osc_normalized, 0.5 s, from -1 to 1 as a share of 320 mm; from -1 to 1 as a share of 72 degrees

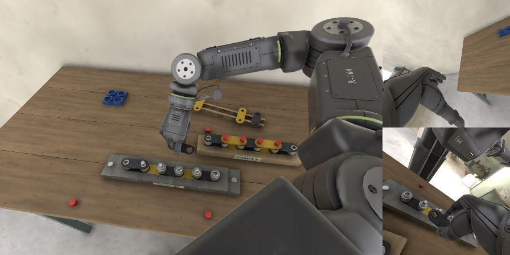R 361 -166 97, 0 -1 -100, -61 80 -1, 14, tips 13 21 104, 13 57 105, 5 38 53, -8 35 47, -18 35 43. L 476 401 302, 0 0 -100, -100 0 0, 81, tips 13 10 103, 18 -89 104, 3 -90 105, -11 -90 102, -24 -88 86. Base. Head -33 51. Camera 117 -41 522, 52 -34 -78, -54 -84 0

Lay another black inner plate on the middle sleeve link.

[-0.038, 0.112, -0.051, -0.003, 0.007, 0.096, 1.00, 0.000, 0.000, 0.000, 0.000, 0.000, 0.000, 0.000, 0.000, 0.000, 0.000, 0.000, 0.000, 0.000, 0.000, 0.000, 0.000, 0.002, -0.001, 0.000, 0.000, 0.000, -1.00, 0.000, 0.000, 0.000, 0.000, 0.000, 0.000, 0.000, 0.000, 0.000, 0.000, 0.000, 0.000, 0.000, 0.000, 0.000, 0.000, 0.000, 0.000, 0.000, 0.000]
